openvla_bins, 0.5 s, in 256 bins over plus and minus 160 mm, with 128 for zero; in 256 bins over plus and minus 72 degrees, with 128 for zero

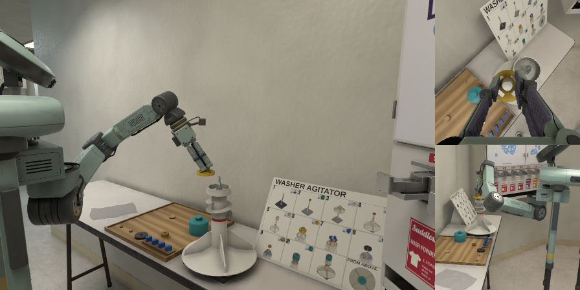R -44 63 1010, 54 83 15, 4 15 -99, 27. Base. Camera 1305, 0 -99 -16

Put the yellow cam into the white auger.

160 124 90 128 128 128 45 128 128 128
